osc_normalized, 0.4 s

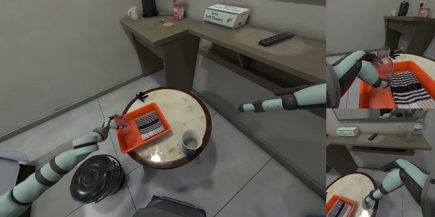R 444 -105 966, 45 53 -71, 57 -79 -22, 81, tips 13 -10 103, 18 89 104, 3 90 105. L 518 345 635, 55 -51 -67, -68 -73 -1, 52, tips 14 -7 104, 19 -70 105, 3 -72 105. Camera 294 22 1121, 56 21 -80, 22 -97 -10

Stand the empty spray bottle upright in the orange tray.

[0.000, 0.000, 0.000, 0.000, 0.000, 0.000, -1.00, 0.000, 0.000, 0.000, 0.000, 0.000, 0.000, 0.000, 0.000, 0.000, 0.005, -0.009, -0.303, 0.021, 0.016, -0.001, 0.08, 0.000, 0.000, 0.000, 0.000, 0.000, 0.000, 0.000, 0.000, 0.000]
